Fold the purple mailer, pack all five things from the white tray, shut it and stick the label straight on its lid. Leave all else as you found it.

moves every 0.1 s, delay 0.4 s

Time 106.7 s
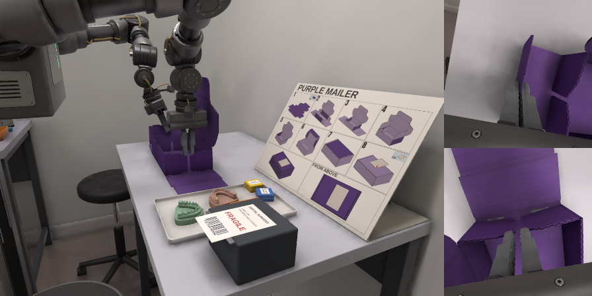C517 R474568454501600500409500459009e490465405 L446566521534594507539493408002e411468567

L511487476511500505500e524477442
L511491475510500504500e520477440
L512493476509500504500e516482443
L511496478507500503500e512492456
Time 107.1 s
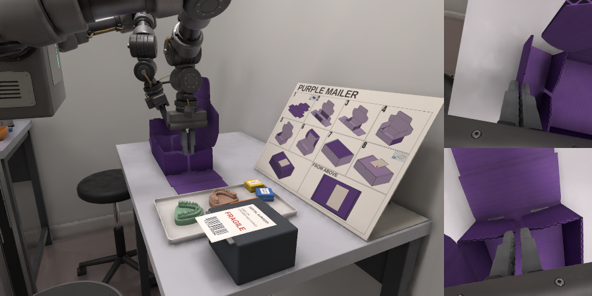C517 R474568454501600500409501459009e490465405 L449559516528594522539509409002e424457548

L512499478504501502514e510501469
R500509498 L511502480500501500512e506503484
hold
R500508498
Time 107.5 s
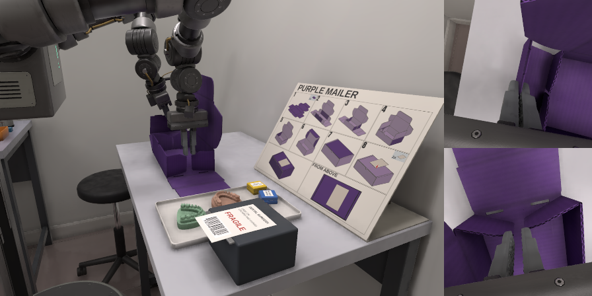C517 R475568454501600500409501459012e490465405 L451554510521591537539527412002e431449526

L504502496497500499506
R499508499 L503502497498500499500
hold
hold
